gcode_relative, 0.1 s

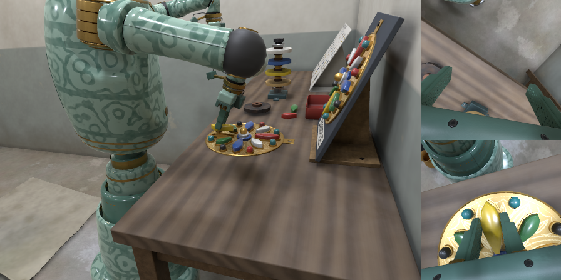R 329 -46 49, -34 13 -93, 40 91 -2, 28. L 353 359 221, 1 0 -100, 0 100 0, 110. Base. Camera 281 -929 388, 1 91 -41, 100 -5 -8

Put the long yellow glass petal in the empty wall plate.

T1 G91 G1 X-0.2 Y0.5 Z-0.8 A0.2 B-0.1 C0.3 S21.7
